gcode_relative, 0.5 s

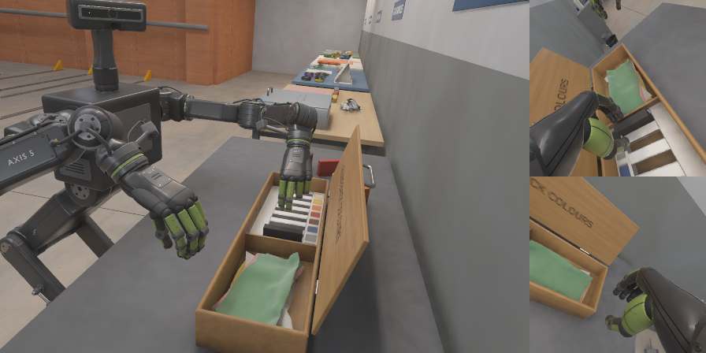R 484 -387 1009, 16 0 -99, 99 0 16, 37, tips 15 21 124, 21 73 126, 4 73 125, -13 73 122, -28 75 110. L 569 -23 937, 2 1 -100, -19 98 1, 32, tips 15 -23 124, 24 -70 125, 6 -70 125, -10 -40 66, -22 -39 59. Base. Camera 759 -832 1357, -27 88 -39, 94 33 7

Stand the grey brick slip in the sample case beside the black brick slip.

T1 G91 G1 X0.0 Y0.5 Z0.2 A0.0 B0.0 C0.0 S36.9
T2 G91 G1 X-16.4 Y99.2 Z9.2 A-0.5 B-0.2 C13.4 S34.7
T2 M100 (thumb) -0.1 1.7 0.0
